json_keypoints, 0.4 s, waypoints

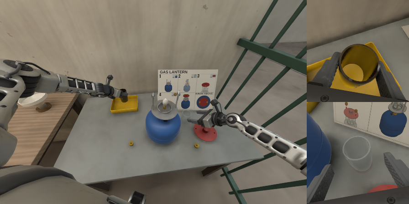R 551 -105 110, 42 65 -63, 84 -55 0, 85. L 606 404 126, 73 -16 -66, -21 -98 0, 57. Base. Head 17 45. Camera 118 24 607, 68 20 -71, 29 -96 0
{"right": {"points": [499.9, -182.9, 184.8, 506.9, -75.7, 109.8, 594.8, -133.4, 109.3]}, "left": {"points": [517.7, 423.0, 206.0, 597.6, 366.3, 126.6, 613.7, 442.1, 126.4]}, "base": [0.0, 0.0, 0.000], "head": [0.293, 0.784]}

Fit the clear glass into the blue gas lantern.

{"right": {"points": [511.1, -166.5, 169.3, 520.2, -60.6, 94.3, 604.0, -115.5, 93.8]}, "left": {"points": [517.8, 422.9, 185.2, 598.2, 368.6, 105.8, 613.2, 439.7, 105.6]}, "base": [-0.1, 0.0, 0.000], "head": [0.291, 0.783]}
